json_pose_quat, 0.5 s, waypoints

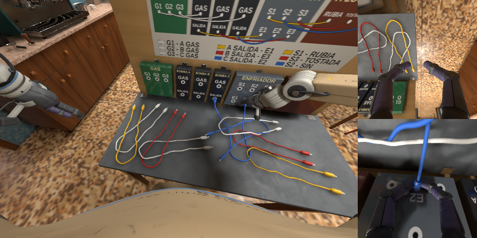R 544 -369 80, 59 -8 -81, 12 99 0, 10, tips 0 -13 145, 0 13 146. L 337 363 245, 20 -4 -98, 17 99 0, 27, tips 0 22 146, 0 -22 147. Base. Head 0 54. Camera 88 1 569, 59 0 -81, 0 -100 0
{"right": {"position": [0.544, -0.369, 0.080], "rotation": [0.311, 0.059, 0.948, -0.020], "gripper": 0.010, "thumb": [0.000, -0.013, 0.145], "index": [0.000, 0.013, 0.146]}, "left": {"position": [0.337, 0.363, 0.245], "rotation": [0.103, 0.085, 0.991, -0.010], "gripper": 0.027, "thumb": [0.000, 0.022, 0.146], "index": [0.000, -0.022, 0.147]}, "base": [0.000, 0.000, 0.000], "head": [-0.001, 0.944]}

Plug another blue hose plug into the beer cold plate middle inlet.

{"right": {"position": [0.553, -0.370, 0.081], "rotation": [0.315, 0.061, 0.947, -0.020], "gripper": 0.000, "thumb": [0.000, 0.014, 0.129], "index": [0.000, -0.027, 0.119]}, "left": {"position": [0.338, 0.363, 0.244], "rotation": [0.102, 0.086, 0.991, -0.010], "thumb": [0.000, 0.023, 0.146], "index": [0.000, -0.021, 0.146]}, "head": [-0.002, 0.942]}
